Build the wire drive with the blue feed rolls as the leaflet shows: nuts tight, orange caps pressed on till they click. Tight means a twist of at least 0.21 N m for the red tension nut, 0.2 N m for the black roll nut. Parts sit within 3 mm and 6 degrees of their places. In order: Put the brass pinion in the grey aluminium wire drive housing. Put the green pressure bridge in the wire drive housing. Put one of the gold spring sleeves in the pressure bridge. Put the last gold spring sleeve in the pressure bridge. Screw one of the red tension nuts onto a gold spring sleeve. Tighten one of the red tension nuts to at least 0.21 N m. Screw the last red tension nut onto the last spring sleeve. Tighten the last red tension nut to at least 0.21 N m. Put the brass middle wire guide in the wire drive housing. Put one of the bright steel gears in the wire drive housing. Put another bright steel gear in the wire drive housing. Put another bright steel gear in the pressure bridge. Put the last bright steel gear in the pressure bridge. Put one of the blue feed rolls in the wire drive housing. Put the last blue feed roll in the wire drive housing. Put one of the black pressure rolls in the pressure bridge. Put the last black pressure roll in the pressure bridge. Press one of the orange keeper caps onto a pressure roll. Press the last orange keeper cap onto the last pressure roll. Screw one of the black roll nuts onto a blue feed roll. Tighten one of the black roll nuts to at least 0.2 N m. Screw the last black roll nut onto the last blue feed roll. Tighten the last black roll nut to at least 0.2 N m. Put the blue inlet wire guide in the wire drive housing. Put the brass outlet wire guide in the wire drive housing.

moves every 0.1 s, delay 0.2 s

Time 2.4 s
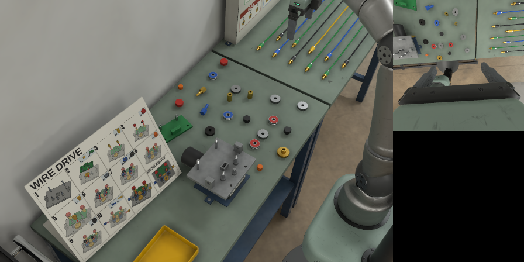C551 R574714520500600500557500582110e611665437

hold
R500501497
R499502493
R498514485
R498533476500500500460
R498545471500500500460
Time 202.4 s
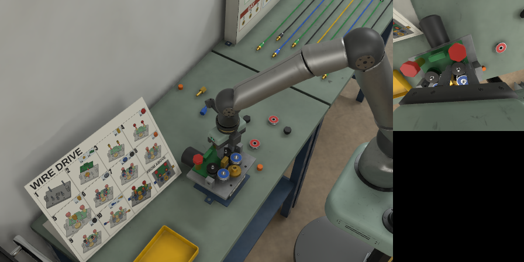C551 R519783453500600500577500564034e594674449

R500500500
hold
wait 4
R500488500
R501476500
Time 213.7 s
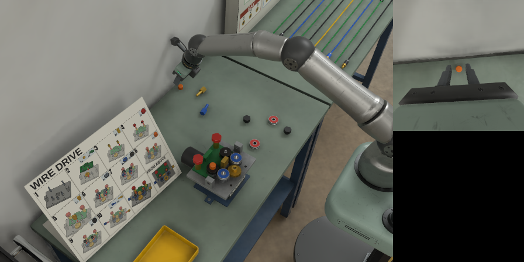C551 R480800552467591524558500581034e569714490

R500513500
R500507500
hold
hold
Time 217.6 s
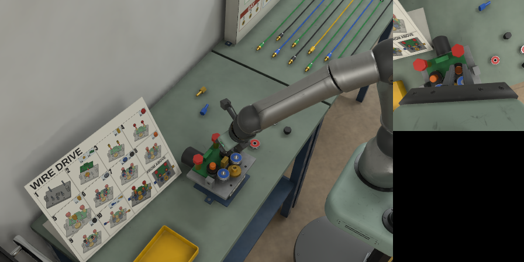C551 R518776455474591531577500563018e606669433

R500503500
R500504500
R500505500
R500505500
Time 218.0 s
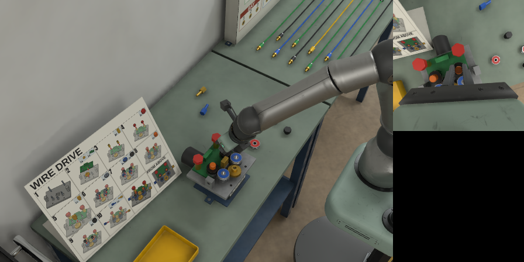C551 R518777454474591531577500563018e606670433

R500506500
R500505500
R500505499
R500507499
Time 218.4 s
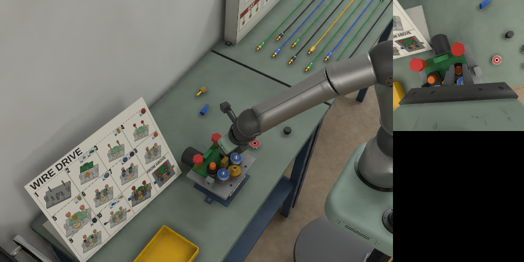C551 R518779454474591532577500563018e605670432

hold
hold
R500502499
R500498499
hold
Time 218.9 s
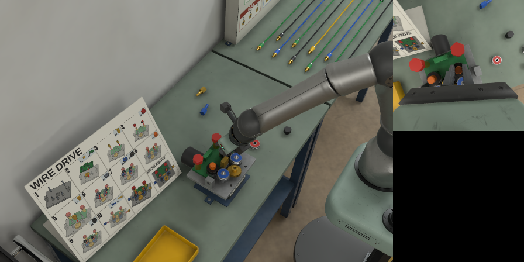C551 R518779455474591532577500563018e604670432

hold
hold
R500498499500500500510
R500499499500500500505
R500500500
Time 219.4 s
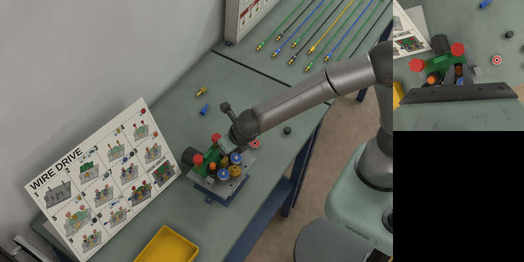C551 R518779455474591532577500563018e604670432

hold
hold
hold
R500500500
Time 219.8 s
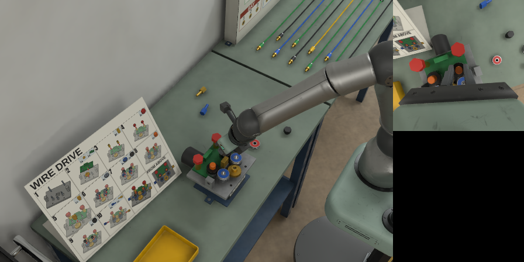C551 R518779455474591532577500563023e604670432

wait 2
R500489500
R501478501500499500500
R503476506499495499500
R505481514497489498518
R509492526496480496500
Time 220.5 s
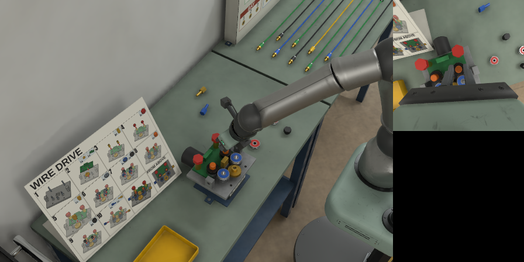C551 R518773455474591531576500565023e607669434

R514502535495473493500
R515510539495471492500
R516514539496470492500
R517518539497469492500
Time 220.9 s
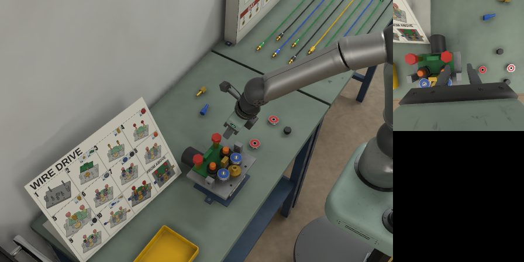C551 R523771467474595516552500586041e613666443

R517520539498470491500
R517521539499471491500
R516523538500471492500
R516525539501471492500e479512521
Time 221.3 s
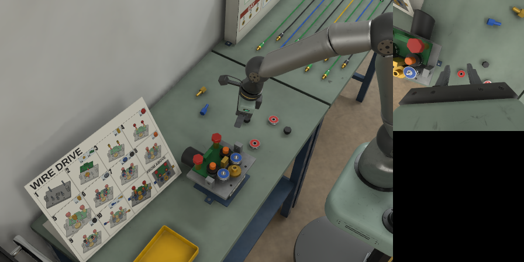C551 R531779484482598502509500600041e609667454

R516527538502472492500
R515529534503475493500
R513530530503479494500
R508526520502486496500
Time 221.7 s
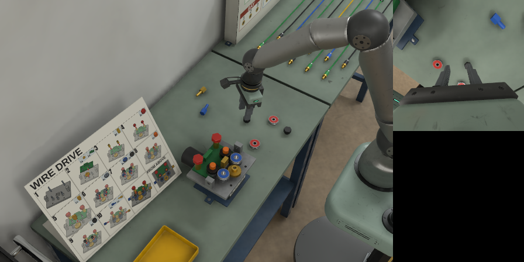C551 R538790501495600498466500594041e601673464

R503520509501494498500
R501510502501498500500
R500503500
hold
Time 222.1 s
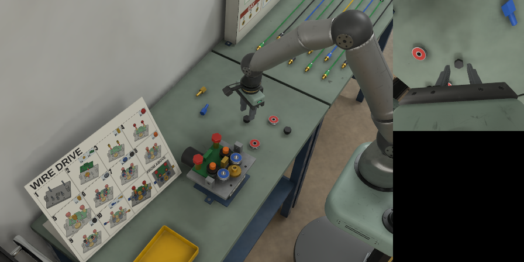C551 R541801508500600499450501587041e594678472

hold
R500507501
R501514501
R500514500
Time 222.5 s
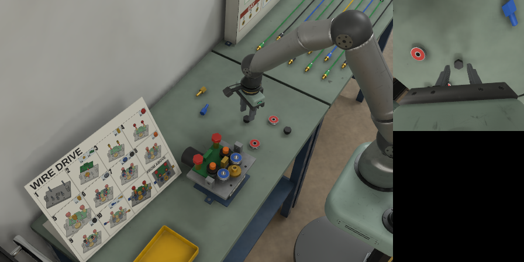C551 R541801509500600500450500587041e594678472

R500509500
hold
hold
R500500500500499500460
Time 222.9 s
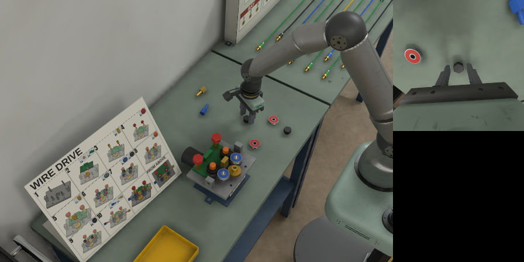C551 R541806509500600500450500587041e591681473

hold
hold
hold
hold
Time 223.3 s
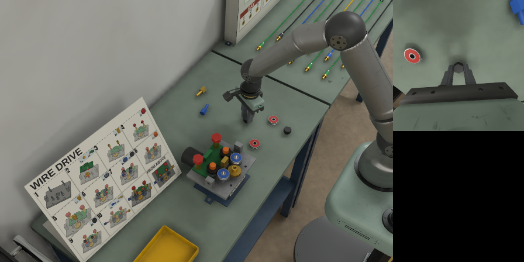C551 R541806509500600500449500586024e591681474

hold
R500488499500499500500
R499476495500496500500
R496467484500486500500
R491465474500474499500
R489467467500467499500
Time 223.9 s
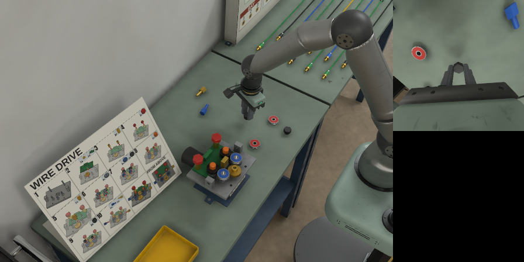C551 R541799507499600500445500583024e594678472

R489472465500465500500
R488475464500463500500
R488478463500462500500
R487480462500462500500
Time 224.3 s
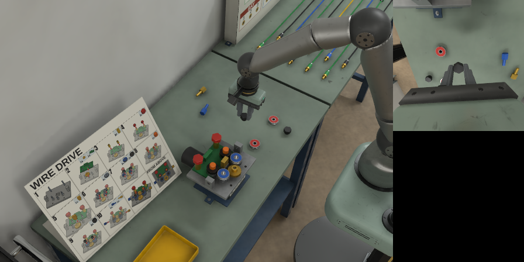C551 R536785493500600500411500546024e602672466

R488481461499462500500
R488482461499462500500
R488484462500462500500
R487485461500461500500
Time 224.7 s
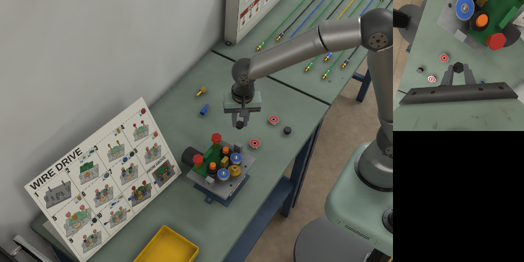C551 R530776475500600500401500488024e605670461

R487486460500460500500
R487488461499461500500
R488491461499461500500e492502493
R487493461500460500500
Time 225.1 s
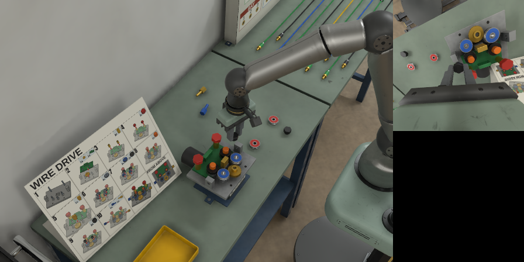C551 R524770458500600500426500433024e605670459

R487496460500460500500
R488504463500463500500
R490510467500468500500
R494516480500480500500
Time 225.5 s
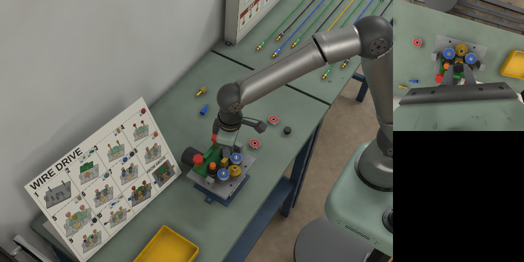C551 R519767441500600500478500403024e600671456

R497519492499491500500
R499512498
hold
hold
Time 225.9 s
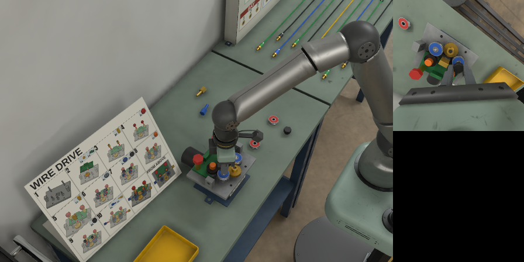C551 R516774433501600500504500400024e594675457

hold
R500500500
R500501500
hold
R500502501
R500503500
